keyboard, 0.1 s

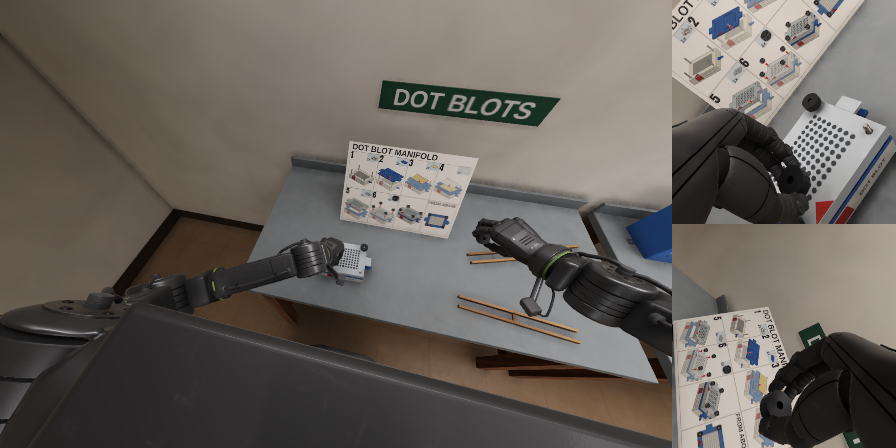R 329 435 251, 6 85 52, -56 -41 73, 17, tips 12 22 105, 20 53 105, 5 52 106, -9 36 47, -18 35 43. L -4 628 286, 0 100 0, -47 0 -88, 17, tips 12 -22 104, 20 -52 105, 5 -50 105, -9 -36 47, -18 -35 43. Base. Camera 748, 0 83 55, 100 0 0

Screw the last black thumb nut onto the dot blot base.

R> a16 f13 w1 k2 q3 l1 x15 L> a2 f1 w5 x16
